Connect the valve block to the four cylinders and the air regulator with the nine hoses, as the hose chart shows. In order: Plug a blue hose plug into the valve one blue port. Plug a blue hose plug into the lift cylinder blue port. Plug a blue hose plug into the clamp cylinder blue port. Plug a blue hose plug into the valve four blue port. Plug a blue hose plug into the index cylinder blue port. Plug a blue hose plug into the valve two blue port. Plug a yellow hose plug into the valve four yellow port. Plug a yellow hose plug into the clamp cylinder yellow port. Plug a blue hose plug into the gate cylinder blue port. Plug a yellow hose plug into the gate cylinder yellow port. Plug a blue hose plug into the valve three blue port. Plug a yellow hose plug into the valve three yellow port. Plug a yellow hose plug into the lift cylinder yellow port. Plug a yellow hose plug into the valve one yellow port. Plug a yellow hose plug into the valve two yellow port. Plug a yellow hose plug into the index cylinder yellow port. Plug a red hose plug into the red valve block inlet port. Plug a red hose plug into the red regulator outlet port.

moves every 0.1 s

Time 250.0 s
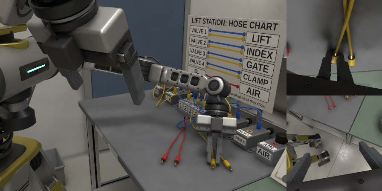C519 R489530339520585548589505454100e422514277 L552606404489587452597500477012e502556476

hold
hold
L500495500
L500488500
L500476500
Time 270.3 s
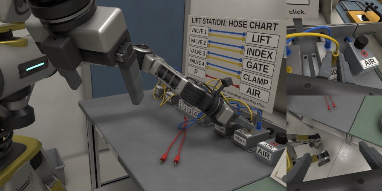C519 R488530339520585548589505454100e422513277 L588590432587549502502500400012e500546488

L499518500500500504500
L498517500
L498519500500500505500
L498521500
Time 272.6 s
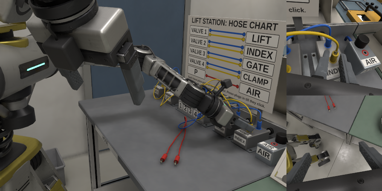C519 R488530339520585548589505454100e422513277 L587591432587549502502500400021e499547488

L492496500
L485488500
L479480500
L475472500500500501500
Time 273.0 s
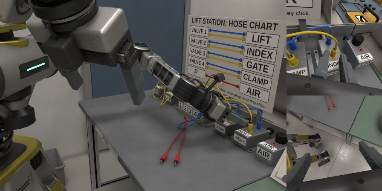C519 R488530339520585548589505454100e422513277 L580585432587549502502500400021e498545492

L474467499
L476469497495499504500
L477478495489498508500
L472489492480495517500
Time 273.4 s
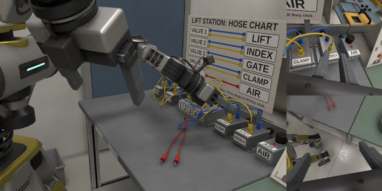C519 R488530339520585548589505454100e422513277 L569574430583556497504489401021e495540497

L463499488472492526509
L456504485468488533500
L452505483468485537500
L450504483471482540500e498498503
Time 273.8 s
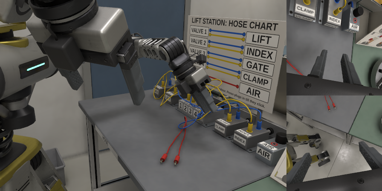C519 R488530339520585548589505454100e422513277 L550575424550584477536456418030e493539501

L449503483475481542500e498499503
L449502484480479544500
L449502485484479546500
L454509486489481542500
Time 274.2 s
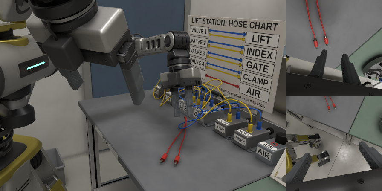C519 R488530339520585548589505454100e422513277 L529576417502592460581475447030e493540501

L462518488494484536500
L474530492497489525500
L488537496499495513500
L496535499e498512500
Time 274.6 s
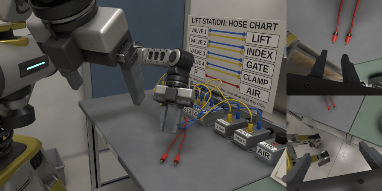C519 R488530339520585548589505454100e422513277 L520589414480587456591500459030e493547500

L499528500500500501500e498508501
L500516501
L500507500
hold
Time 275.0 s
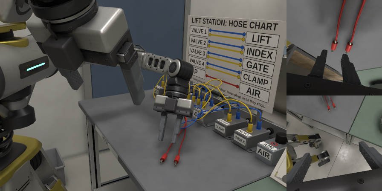C519 R488530339520585548589505454100e422513277 L520595414480587456591501459030e492549500

hold
L499500499
L498502497
L497508495
L496515494
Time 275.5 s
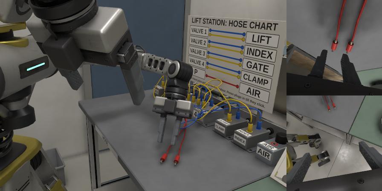C519 R488530339520585548589505454100e422513277 L519596413480587456591500459030e492550499

L496519494
L497520494
L499517497
L500512499
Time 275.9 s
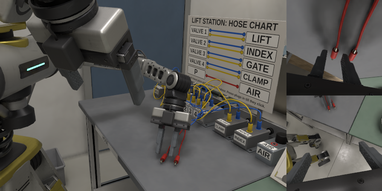C519 R489530339520585548589505454100e422513277 L518604411480587456591501459030e492553498

L500506500
hold
hold
L500500500500500499470
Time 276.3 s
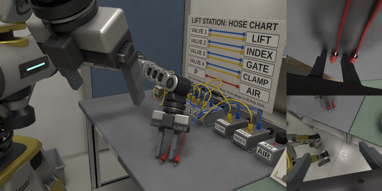C519 R488530339520585548589505454100e422513277 L518606411480587456591500459030e492554497

hold
hold
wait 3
L500495500
L500488500
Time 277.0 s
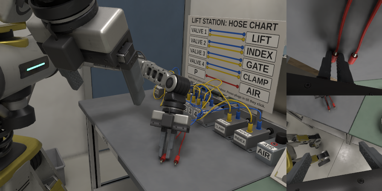C519 R489530339520585548589505454100e422513277 L518605411480588456591500459012e492554498

L500477500
L501467501501500499500
L504462504503501495500e504479502
L508461509507503489500
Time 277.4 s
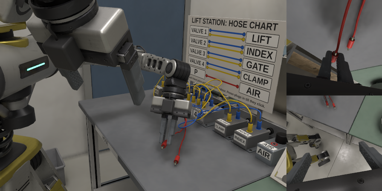C519 R489530339520585548589505454100e422513277 L518592412483589458591497458012e493548498

L520462523513505481500
L532463538519507474500
L541467550523509471500
L546473557526509471500
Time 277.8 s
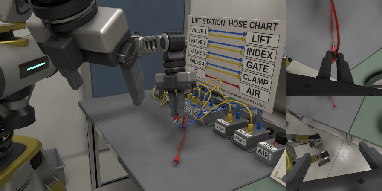C519 R488530339520585548589505454100e422513277 L531577426513597481582479447012e493537501

L548483559528509473500e492484511
L548492559529508474500e491488511
L547496559531508475500
L547496559533507477500
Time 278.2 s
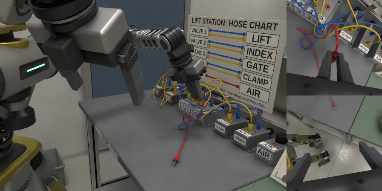C519 R488531339520585548589505454100e422513277 L551572451549586517565477427012e490532505

L545497558533505479500
L542499554531504481500
L532506542525503486500
L521514529517502491500
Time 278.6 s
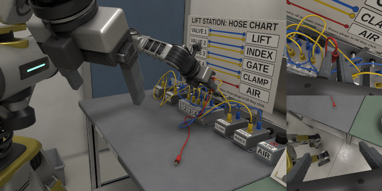C519 R489530339520585548589505454100e422513277 L568571473570556545557495418012e488534507

L511521515509501495500
L504523506
L501523500
L500521500
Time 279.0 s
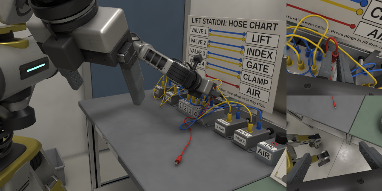C519 R488530339520585548589505454100e422513277 L571580477572549548556499417012e488538507

L500516500
L500511500
hold
L499502499
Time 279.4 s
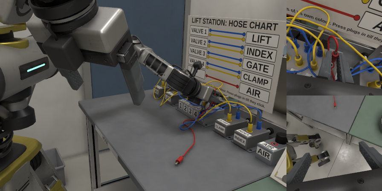C519 R488530339520585548589505454100e422513277 L571585477572549548556499417012e489540506

hold
hold
hold
hold
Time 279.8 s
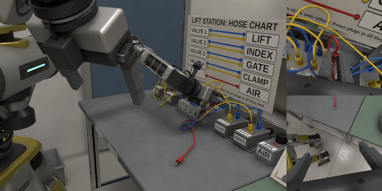C519 R488530339520585548589505454100e422513277 L570585477572549548556499417012e489540506

hold
hold
hold
L500502501
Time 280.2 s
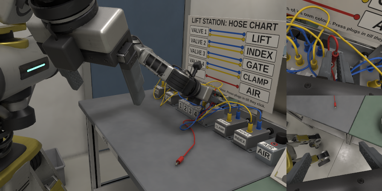C519 R488530339520585548589505454100e422513277 L570585477572549548556499417012e489540506

L500504501501500500500
L500505501
L501505500e501498499
L501506500
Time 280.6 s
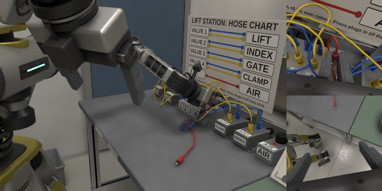C519 R488530339520585548589505454100e422513277 L570587477572549549556500417012e489540506

L500505500
L499507500
L500508500
L501509501
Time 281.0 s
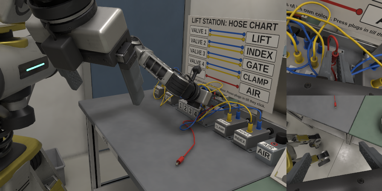C519 R488530339520585548589505454100e422513277 L570588477573548549556500417012e489541505

L500510500499500501500
L500509500499500502500
L500510500
L500512500
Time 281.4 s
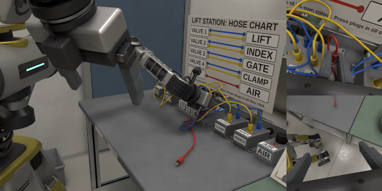C519 R488530339520585548589505454100e422513277 L570590477572549549556500417012e489541505

L500514500498500503500
L499516500
L499518500
L499516499
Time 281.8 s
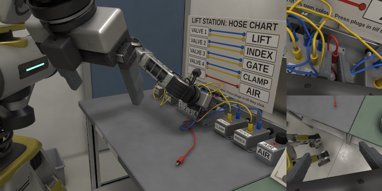C519 R488530339520585548589505454100e422513277 L570591477572549549557499418012e490542505

L499519499498501504500
L498521499497501505500
L502502501500500501500
hold
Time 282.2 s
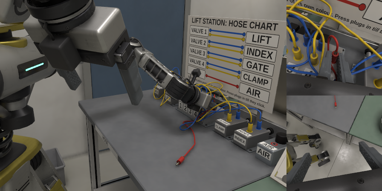C519 R488530339520585548589505454100e422513277 L570591477573548549557499418012e490542505

hold
hold
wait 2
L501501500
hold
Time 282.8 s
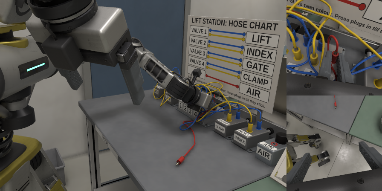C519 R488530339520585548589505454100e422513277 L570591477572548550557500418012e490542505

hold
hold
L500500500
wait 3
L500500500500500500510
L500500500500500500509
hold
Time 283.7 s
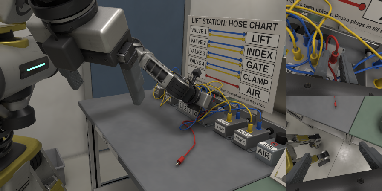C519 R488530339520585548589505454100e422513277 L570591477572548549557500418021e490542505

hold
hold
L497499498
L493496495
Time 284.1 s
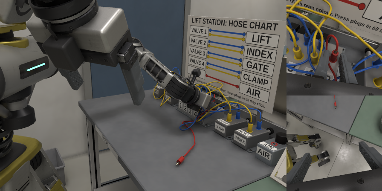C519 R489530339520585548589505454100e422513277 L569591476572549549557500418021e490542505

L487488491
L482479487
L479471486
L479468485499500500500
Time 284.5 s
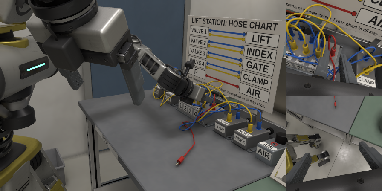C519 R488530339520585548589505454100e422513277 L562581471572548549556499417021e489539506

L481473480493500505500
L483480472485499511500
L481492458475498520500
L476503445466496527509
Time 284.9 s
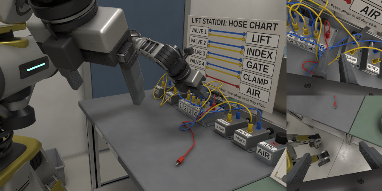C519 R488530339520585548589505454100e422513277 L553574456558574533559489420021e490535505

L473507438462494532500e514497483
L471506436463493535500
L470503435465492536500
L470503435467492538500
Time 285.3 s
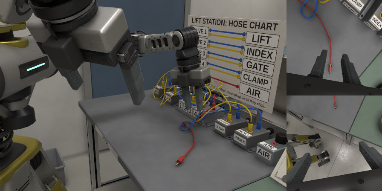C519 R488530339520585548589505454100e422513277 L541576429511599490575485435030e496536496

L473510441471493537500
L477521450476494533500
L485532467484495522500
L493536484492497510500e499520495
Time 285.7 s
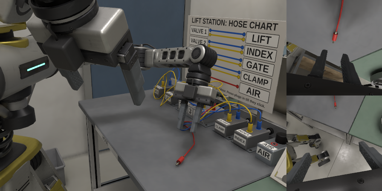C519 R489530339520585548589505454100e422513277 L532586411474588461583499444030e500547487

L497533496498499503500
L499526500
L501515500500500500500
hold
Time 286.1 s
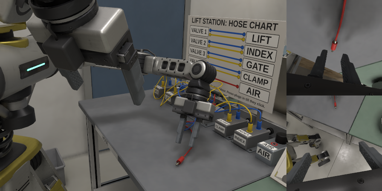C519 R489530339520585548589505454100e422513277 L532595411473588460583500444030e499551487

L500501500
hold
hold
L499500499
L498501498
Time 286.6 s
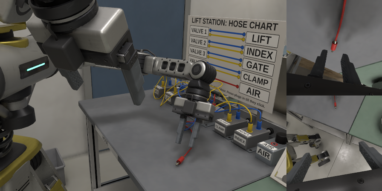C519 R488530339520585548589505454100e422513277 L532595411473588460583500444030e499552487

L496508496
L495515495
L495519495
L496519495
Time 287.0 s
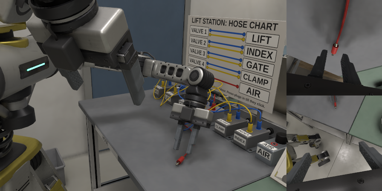C519 R488530339520585548589505454100e422513277 L530600409473588460583500444030e499554486

L498516496
L500512499
L500507500
hold
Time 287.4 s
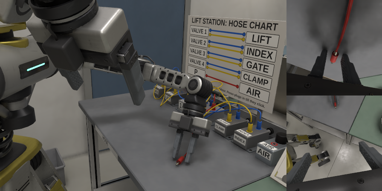C519 R489530339520585548589505454100e422513277 L529606408473588460583500444030e498557485

hold
L500500500500500500470
hold
hold
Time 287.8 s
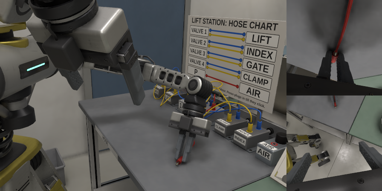C519 R488530339520585548589505454100e422513277 L529606408473588460583500444012e498557485

hold
hold
hold
L500492500
L500483500
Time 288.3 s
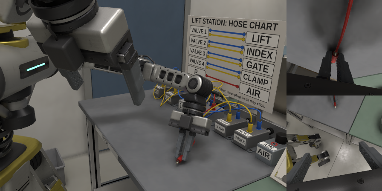C519 R489530339520585548589505454100e422513277 L529604408473588460583500444012e498556486

L500471500
L501464500500501498500e504482503
L507461500500504490500
L515464500501507481500
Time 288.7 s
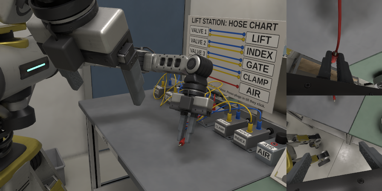C519 R489530339520585548589505454100e422513277 L531589408481590461580491441012e500550487

L534474500503512469500
L553486499507516459500
L565494498512518455500
L570497498516518454500e507489486
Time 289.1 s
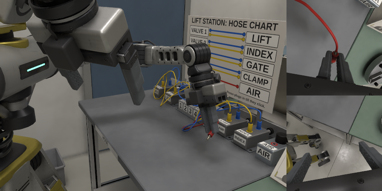C519 R488530339520585548589505454100e422513277 L554583407527592472549461422012e502543485

L571497500521517456500e507490483
L570496500525516457500e508495477
L569497500529514460500e508497472
L565498500530511463500
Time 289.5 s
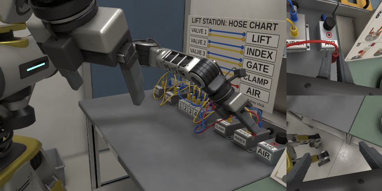C519 R488531339520585548589505454100e422513277 L584582408573568492509479403012e505540475

L552499499525507471500
L535503499518504481500
L518507500510501490500
L507509501
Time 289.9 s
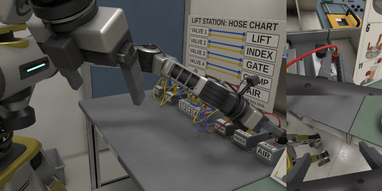C519 R489530339520585548589505454100e422513277 L597583407587549501502500400012e507543464

L502508503501500499500
L501507505
L502505508
L502503509
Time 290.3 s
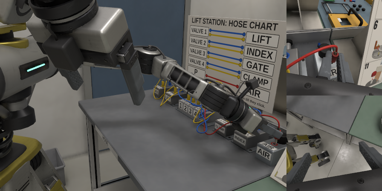C519 R488530339520585548589505454100e422513277 L598585410587549501502500400012e506544465

L502501508
L502500506
hold
hold
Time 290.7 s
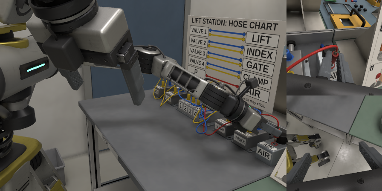C519 R488530339520585548589505454100e422513277 L598585412587549501502500400012e506544466

hold
L500501500
L500503499
L499505499
L499505500
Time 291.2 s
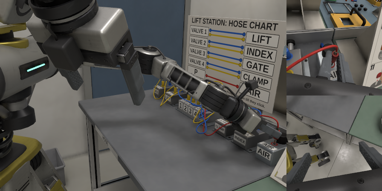C519 R489530339520585548589505454100e422513277 L598587412587549501502500400012e506545466

L500505500
L500506500
L500506500
L500507500
